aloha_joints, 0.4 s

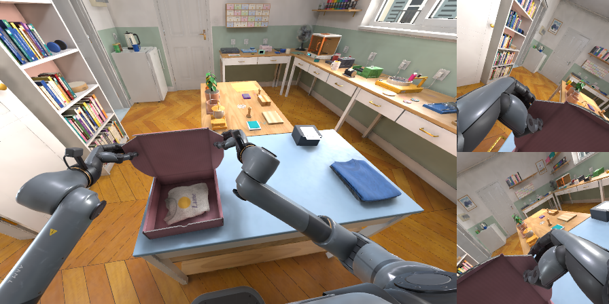R joints 17 33 -37 131 -8 -67 122, 565 -49 231, 54 72 -43, 79 -61 -2, 25, tips 17 25 123, 25 67 125, 6 67 125, -14 67 121. L joints -9 45 -1 136 21 -50 103, 559 262 225, 59 -68 -43, -75 -67 3, 25, tips 17 -25 123, 25 -66 125, 6 -66 125, -14 -68 121. Torso joints 579. Base. Head -9 43. Camera 132 -12 579, 72 -11 -68, -15 -99 0
[-0.151, 0.783, -0.021, 2.371, 0.368, -0.867, 1.803, 0.26, 0.017, -0.025, 0.123, 0.025, -0.066, 0.125, 0.006, -0.066, 0.125, -0.014, -0.068, 0.121, 0.290, 0.579, -0.649, 2.291, -0.138, -1.164, 2.124, 0.26, 0.017, 0.025, 0.123, 0.025, 0.067, 0.125, 0.006, 0.067, 0.125, -0.014, 0.067, 0.121, 0.579, 0.000, 0.000, 0.000, -0.150, 0.750]

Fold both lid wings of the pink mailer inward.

[-0.173, 0.806, 0.007, 2.392, 0.420, -0.859, 1.782, 0.12, 0.017, -0.029, 0.123, 0.024, -0.056, 0.125, 0.006, -0.058, 0.125, -0.014, -0.062, 0.121, 0.273, 0.602, -0.631, 2.324, -0.102, -1.152, 2.102, 0.13, 0.017, 0.031, 0.123, 0.024, 0.059, 0.125, 0.006, 0.058, 0.125, -0.014, 0.061, 0.121, 0.579, 0.000, 0.000, -0.001, -0.152, 0.750]
